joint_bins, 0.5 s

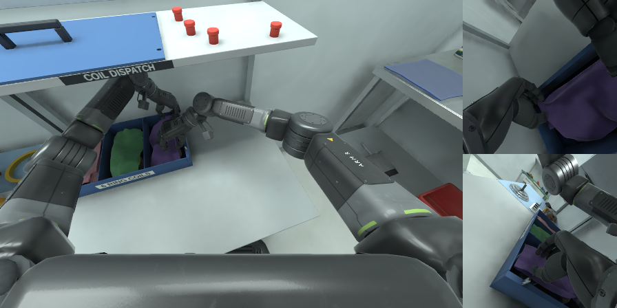R joints 75 -3 -86 61 118 -49 -67, 431 228 95, -2 31 -95, -34 89 30, 24, tips 15 28 124, 21 66 125, 4 67 125, -12 67 122, -27 69 109. L joints 65 35 -49 66 68 -79 -53, 604 285 90, 9 34 -94, -37 89 29, 24, tips 15 -27 124, 21 -66 125, 4 -66 125, -12 -67 121, -28 -68 109. Torso joints 296. Base. Head 0 54. Camera 84 2 574, 55 0 -84, 0 -100 0

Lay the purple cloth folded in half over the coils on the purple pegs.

140 136 128 140 124 122 143 64 128 128 128 128 128 128 128 128 128 128 128 128 128 128 128 121 132 149 130 156 137 111 63 128 128 128 128 128 128 128 128 128 128 128 128 128 128 128 128 128 128 128 128 128
